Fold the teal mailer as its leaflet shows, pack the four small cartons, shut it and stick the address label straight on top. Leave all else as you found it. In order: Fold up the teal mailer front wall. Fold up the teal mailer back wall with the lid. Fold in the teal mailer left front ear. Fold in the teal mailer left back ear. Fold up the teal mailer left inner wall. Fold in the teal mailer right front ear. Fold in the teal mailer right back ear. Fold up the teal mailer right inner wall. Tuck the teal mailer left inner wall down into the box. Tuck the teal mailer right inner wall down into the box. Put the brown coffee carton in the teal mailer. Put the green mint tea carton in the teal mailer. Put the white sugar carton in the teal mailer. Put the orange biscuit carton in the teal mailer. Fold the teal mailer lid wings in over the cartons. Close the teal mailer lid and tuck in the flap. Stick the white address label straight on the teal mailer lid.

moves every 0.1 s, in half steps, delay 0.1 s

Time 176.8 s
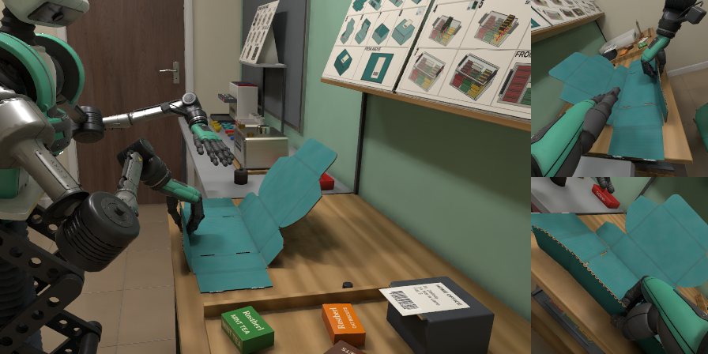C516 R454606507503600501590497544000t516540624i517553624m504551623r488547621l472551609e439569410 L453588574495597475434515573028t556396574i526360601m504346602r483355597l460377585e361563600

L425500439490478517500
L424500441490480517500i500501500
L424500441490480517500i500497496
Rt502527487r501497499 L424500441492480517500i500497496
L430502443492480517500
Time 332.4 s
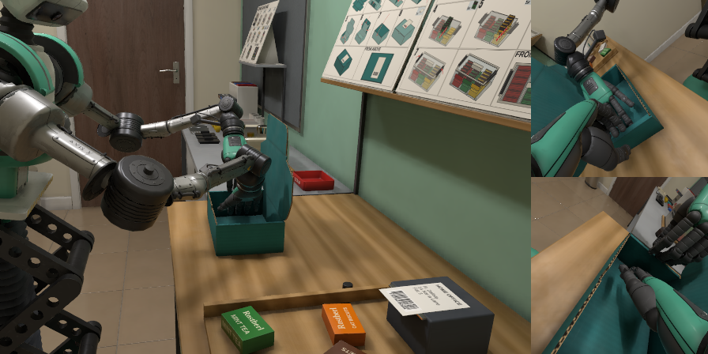C516 R486611513502600491479509597030t556604575i527643597m504653602r482645597l460623585e452557423 L480591546502600499481502598020t515471624i521435625m504437623r487434622l472433609e399565585

R515440439 L500500504
R519422422 L500476504
R516422419 L500452504m499487504
R514422419500504500500 L495442524i500499500m500501499
R512424419500510498500e488462430 L491448545498500500500m501512495
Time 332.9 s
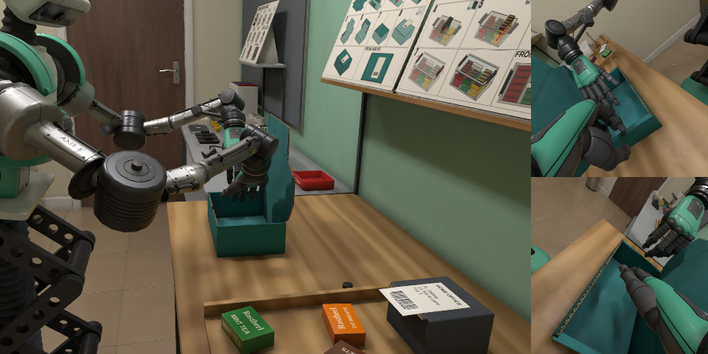C516 R490596497502600491479509597030t556604575i527643597m504653602r482645597l460623585e452552411 L480585547500600500480500598027t515471624i521437625m503421631r487434622l472433609e400563586

R510432413503520494500 L487462563486498498500m501512496
R511444405505530491500 L487472573474494497500i500499500m501509496
R510464398507536489500 L487480577468494496500
R509476392507536489500 L485482577464494496500m500502499
R507486390505536491500 L485482577464492496500
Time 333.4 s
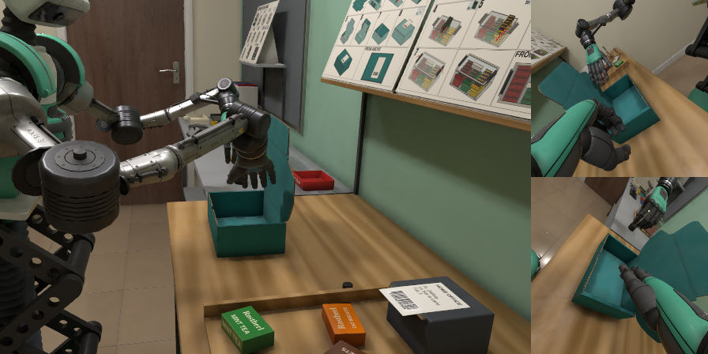C516 R494582474509600495503505600030t556604575i527643597m504653602r482645597l460623585e443544389 L476576563503598482477518596021t515471624i521436625m504435625r487434622l472433609e396560591

R506488398505534491500 L485480577464492496500
R504492434503522494500 L485482575464492496500
L488484571464494494500
L493492545478496497500
R502502502500500500500 L498498518
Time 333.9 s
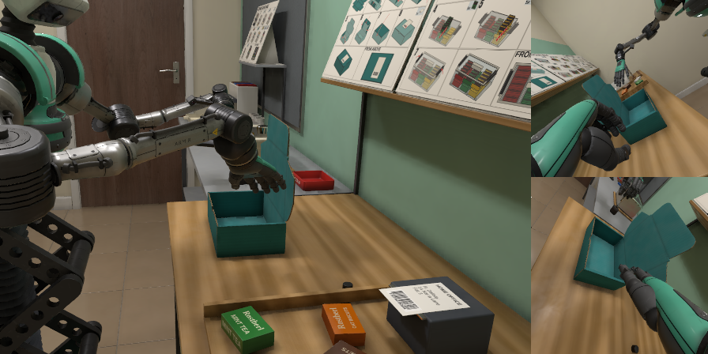C516 R495579457513599496522501597030t556604575i527643597m504653602r482645597l460623585e429536373 L473571581510587452473549583021t515471624i521435625m504435625r487434622l472433609e391560594

L500498500500500500500
hold
hold
hold
R498500500 L502502500
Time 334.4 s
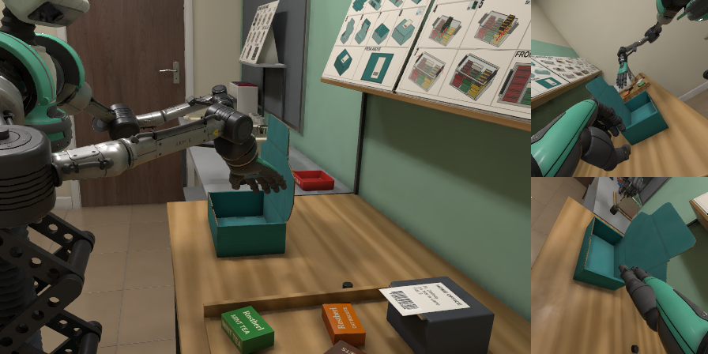C516 R495579457513599496522501597030t556604575i527643597m504653602r482645597l460623585e429536373 L473570582510587451473549583021t515471624i521435625m504435625r487434622l472433609e392560594

R496500500
hold
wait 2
Rt502499500i500499501
Rt517484510i499492510m501495506r500494506l500499501
Rt522456528i499482517m501482515r502461522l501485512
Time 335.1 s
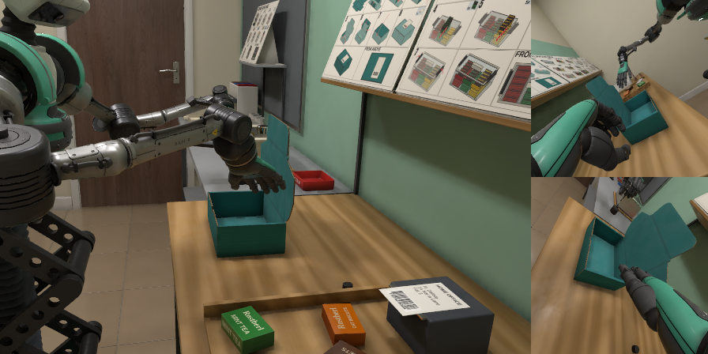C516 R495579457513599496522501597030t556603575i527643597m504653602r482645597l460623585e429536373 L473571582510587451473549583021t515471624i521435625m504435625r487434622l472433609e392560594

Rt504426544i498473522m502464521r505414510l510442516
Rt462409542i498473518m502463517r507404468l517420488
Rt441423524i499481510m501474509r506436448l515435463
Rt455455507m500486503l512472459
Rt479478497r501498485l506497479
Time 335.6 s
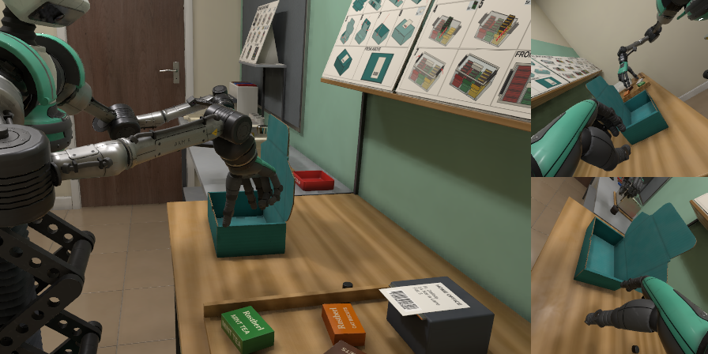C516 R495579457513599496522501597087t542509626i524610622m506613624r489542582l474542581e429536373 L473571582510587451473549583021t515471624i521435625m504435625r487434622l472433609e392560594

Rt490492497r500500496l501500494
R510500481498504498500t493504500i500495501m500494500l500500498
R533504440496512496500t495509501i500490501m500489500
R553508406497520494500t498509501i500488501m500488500
R561508390495522491500t499506500i500495500m500490500
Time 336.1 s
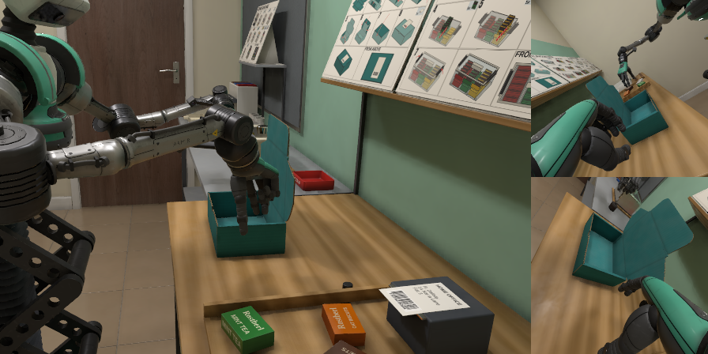C516 R498580452515599495526501597092t516494624i524601625m506602625r490540567l478539560e427535372 L473571582510587451473549583021t515471624i521435625m504435625r487434622l472433609e392560594

R561508390495522489500t500504500i500495500m500495500
R561506392495522489500t500506501m500497500r500500499
R561508394495522489500t500502500i500499500
R561508394493522489500i500499500
R561508392493522489500
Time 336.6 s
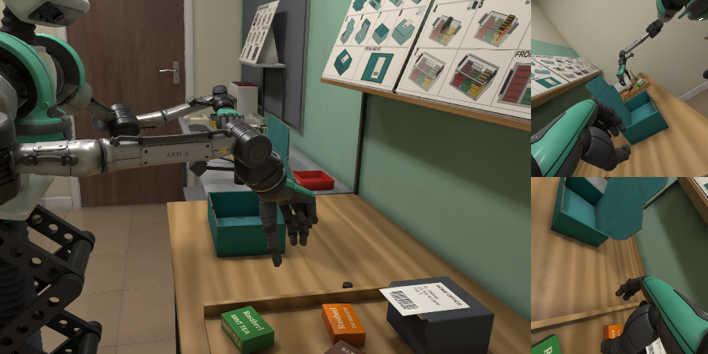C516 R512582427520597489543502590075t515502625i524592625m506592625r490540566l478539560e422530368 L473571582510587451473549583021t515471624i521435625m504435625r487434622l472433609e392560594

R561508392493522491500e506498503
R561512394495522491500
R561518396495522489500
R549542407495520489500 L500500500
R533576429495516491500
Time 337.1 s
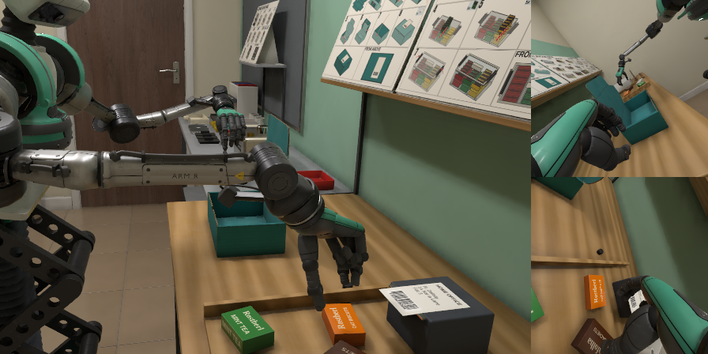C516 R530585396525594479561501579075t515502624i524592625m506592625r490540566l478539560e424531369 L473571582510587451473549583021t515471624i521435625m504435625r487434622l472433609e392560594

R517584458496510496500
R506552481
hold
hold
hold
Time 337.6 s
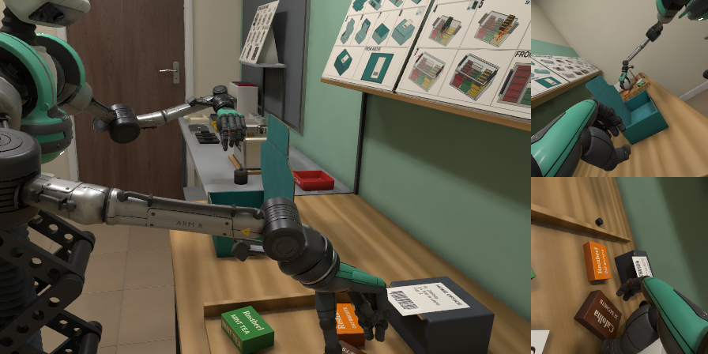C516 R535599385527593475567501574075t515502624i524592625m506592625r490540566l478539560e426536371 L473571582510587452473549583021t515471624i521435625m504435625r487434622l472433609e392560594

R500500502
R500502502t500502500i500498500m500498500
R500522500t500505500i500495500m500495500
R500542496500502500500t500505500
R500548496t500505500i500495500m500495500
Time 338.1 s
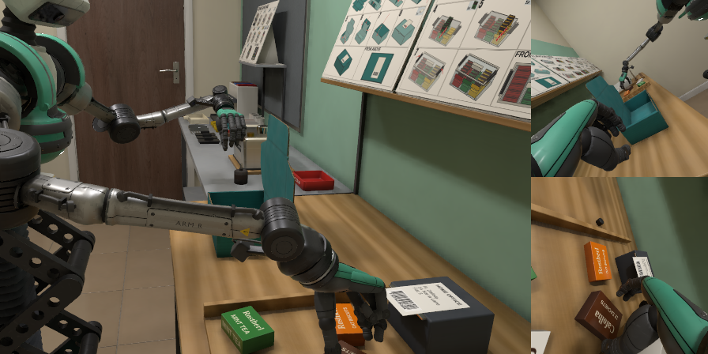C516 R535600386527593475567501574071t515504624i524590625m506590625r490540566l478539560e426537372 L473571582510587451473549583021t515471624i521435625m504435625r487434622l472433609e392560594

R500536498t500505500i500495500m500495500
R500520500t500505500i500495500m500495500
Rt500505500i500495500m500495500
Rt500504500i500495500m500495500
Rt500504500i500495500m500495500
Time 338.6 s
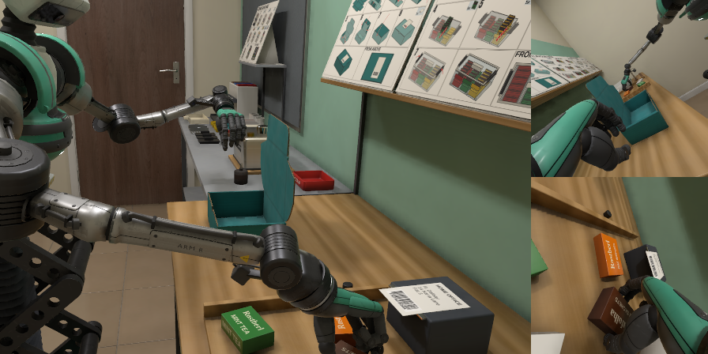C516 R535608385527593475568501574057t515511624i524583625m506582625r490540566l478539560e427540373 L473571582510587451473549583021t515471624i521435625m504435625r487434622l472433609e392560594

Rt500499500i500495500m501500500
Rt500504500i500498500m500498500
Rt501514499i499495500m500494499r500500498l501501498
Rt501523497i499491499m500490498r500500497
Rt502524496i499489498m500489497l501501497
R500498500t501524496i499487498m500487497r500500497
R500480500i499486498m499486497r500500497l501500498
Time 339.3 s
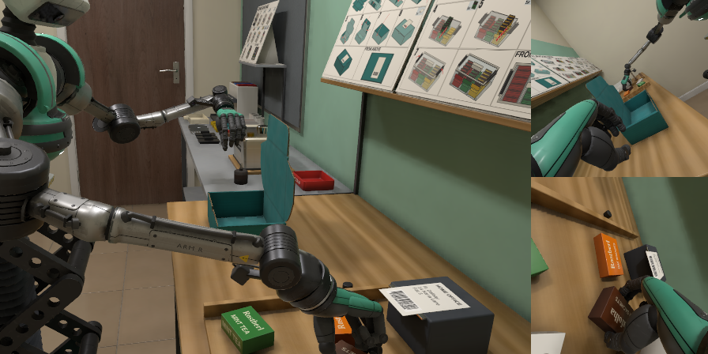C516 R535608385527593475568501574051t515514624i524580625m506580626r490540563l479540558e427540373 L473571582510587451473549583021t515471624i521435625m504435625r487434622l472433609e392560594

R500456500l500500498
R497420508i499487499r500500497l500500498
R491398521
R476402546500502500500i499488498m500488497r500501497l500501498
R463426574500506500500
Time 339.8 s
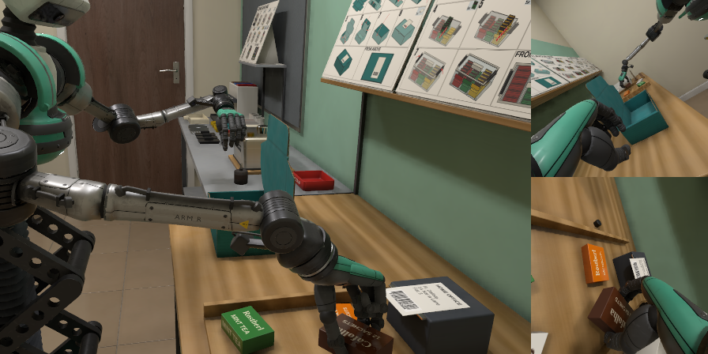C516 R534594387527593474568501574051t515513625i524579626m506579625r490540560l479540554e425535370 L473571582510587452473549583021t515471624i521435625m504435625r487434622l472433609e392560594

R452462595500510500500
R449486605500514500500r500501498l500501498
R445500610500516502500
R445502610500516502500
R445502610502516500500r500502499
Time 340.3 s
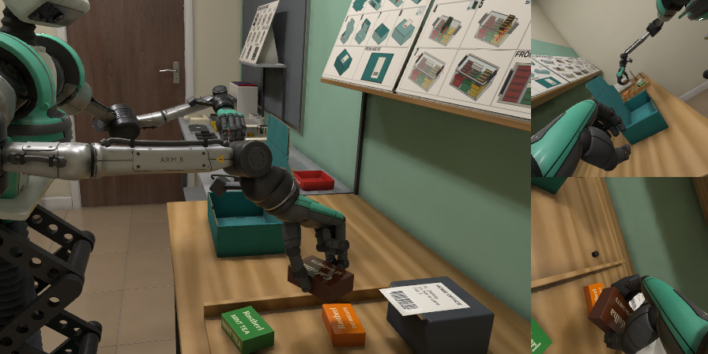C516 R522584410524593471574501567051t515513625i524579625m506579625r490542557l478542552e420529367 L473571582510587451473549583021t515471624i521435625m504435625r487434622l472433609e392560594

R445500610502516500500e522522515
R445500610500516500500e533532524
R447498610500516500500
R447502610500516500500
R447500610500516500500
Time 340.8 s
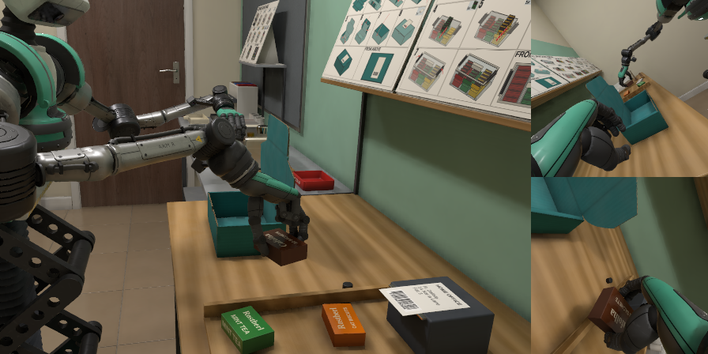C516 R508584438521593468583500556051t515513625i524579625m506579625r490543556l478542551e427536372 L473571582510587452473549583021t515471624i521435625m504435625r487434622l472433609e392560594

R450500613500516502500
R456500616500516502500
R464502619500516500500e564552604
R472502620498516500500
R476502620498516500500
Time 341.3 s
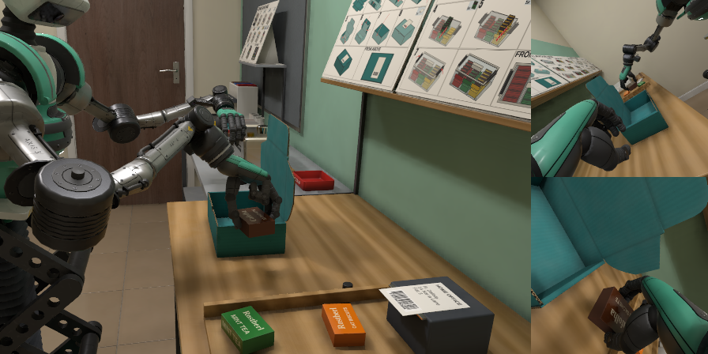C516 R496584467516593466590500543051t515513625i524579625m506579625r490543556l478542551e442551392 L473571582510587452473549583021t515471624i521435625m504435625r487434622l472433609e392560594

R475502622500514500500
R473502622500514500500
R474502620500514500500e523508630
R476502620500516498500e515500631
R478502620500516498500e503494629
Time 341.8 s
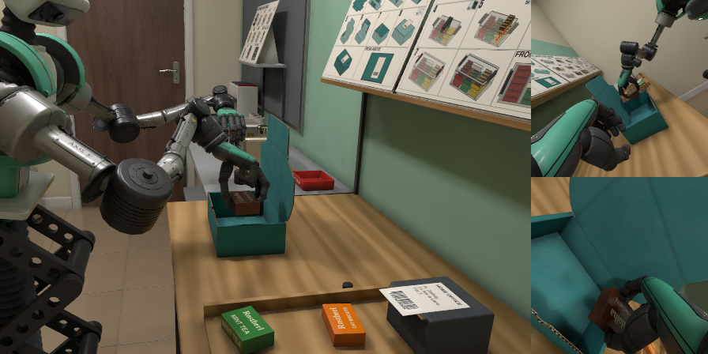C516 R489585498511593464595501530051t515513625i524579625m506579625r490543556l478542551e451558425 L473571582510587452473549583021t515471624i521435625m504435625r487434622l472433609e392560594

R484510621500512500500e491492626
R493516614e485486613
R497514574502502498500
R500506530
hold
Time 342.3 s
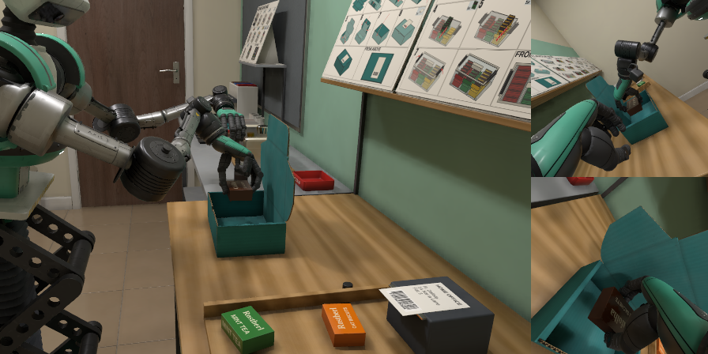C516 R485587526508592462598500521051t515513625i524579625m506579625r490543556l478542551e450556454 L473571582510587451473549583021t515471624i521435625m504435625r487434622l472433609e392560594

hold
hold
hold
R500528500
R500558500
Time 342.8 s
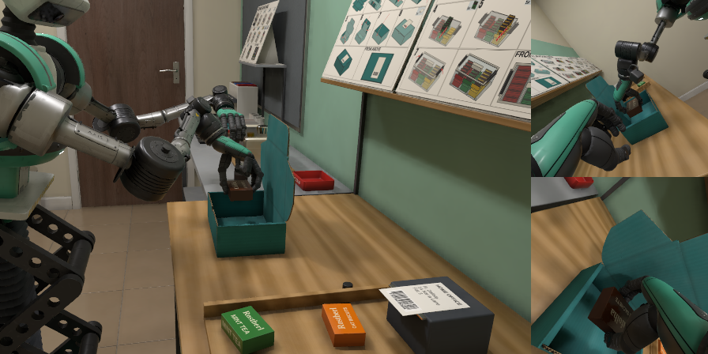C516 R486588527508593463598500521051t515513625i524579625m506579625r490543556l478542551e450556455 L473571582510587451473549583021t515471624i521435625m504435625r487434622l472433609e392560594

R500574498
R500570500500500500500
R500560500
R498548500
R498534500
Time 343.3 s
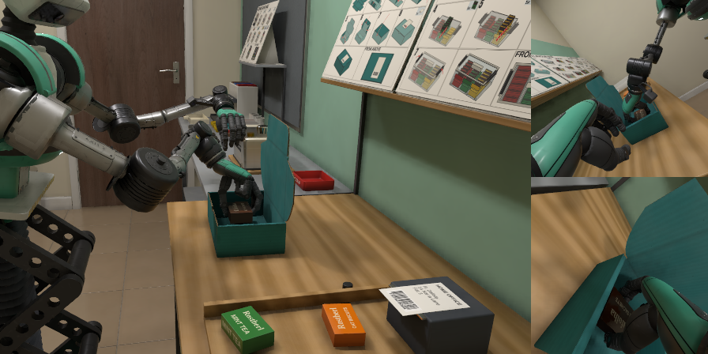C516 R486604527508592463598500521051t515513625i524579625m506579625r490543556l478542551e446562454 L473571582510587451473549583021t515471624i521435625m504435625r487434622l472433609e392560594

R500522500
R500510500
hold
hold
Rt501518497i500491499m500491498
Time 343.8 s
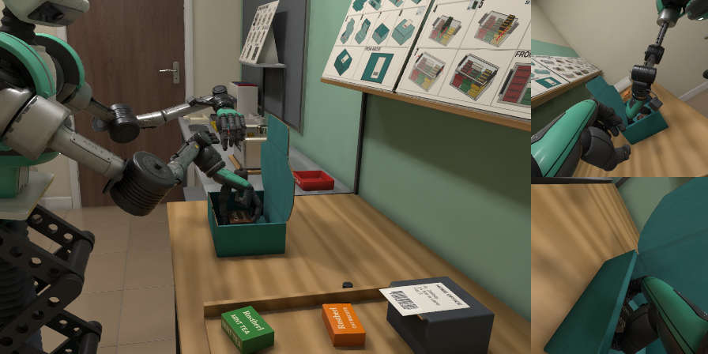C516 R486609527508593463598500521051t515513624i523579625m506579625r490543556l478542551e445563454 L473571582510587452473549583021t515471624i521435625m504435625r487434622l472433609e392560594

Rt500506500i500497500m500497500
Rt500499500i500501500m500501500
Rt500499500i500502500
Rt500499500i500502500m500502500
Rt500499500i500503500m500502500
Rt501495500i500507500m500506500r500499501l500499501
Rt501489500i501514500m500510500r500499502l500500503
Rt501491500i501516500r500498506l501498505
Rt500495500i501514500r500499504l501499503
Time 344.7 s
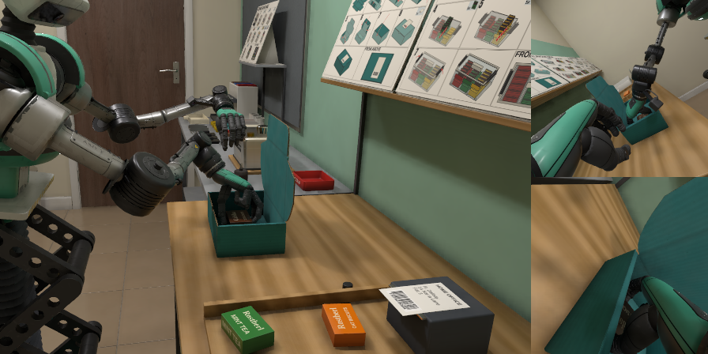C516 R485609527509593463598499521065t515506625i523585625m506586626r490542557l478541552e445563454 L473571582510587451473549583021t515471624i521435625m504435625r487434622l472433609e392560594

R500496498i501508499r500498506l501498505
R500462500t500501500r500499505e512482499
R498422498i500497500l500499503e520470498
R494396483i500494501l500500502e526470487
R491400461i500494501r500500501e526478469
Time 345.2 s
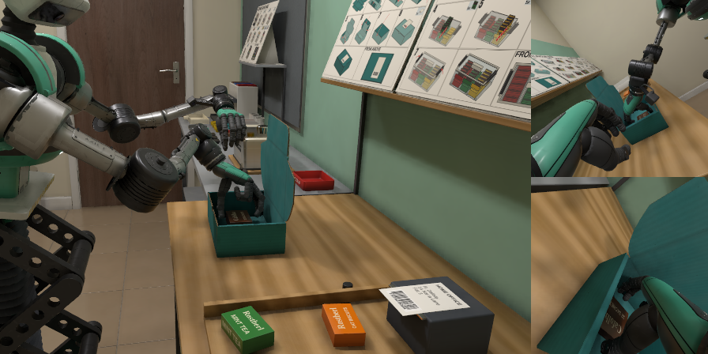C516 R485601527508593463598499521079t515501625i524598625m506591626r490540565l479539559e447560454 L473571582510587451473549583021t515471624i521435625m504435625r487434622l472433609e392560594

R497426427498498502500
R504456400498494502500i500498500
R508482382500492502500
R510492378500492500500
R510498378498492500500e491496374
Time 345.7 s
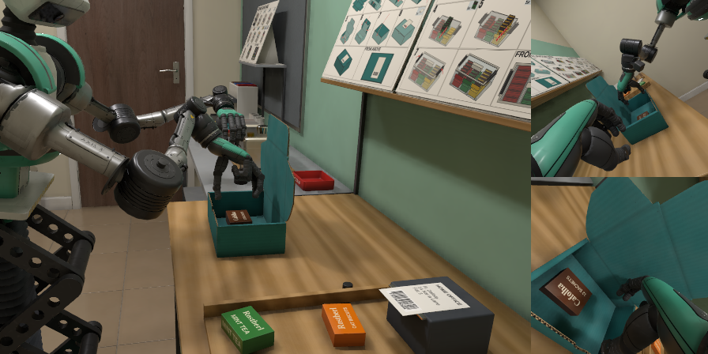C516 R485585507510593464597500525075t515502625i524592625m506591626r490540566l478539560e452559435 L473571582510587451473549583021t515471624i521435625m504435625r487434622l472433609e392560594

R510500378498492502500
R512498379498490502500
R510498380500490502500
R510498380500490500500
R510498380500492500500e444450381
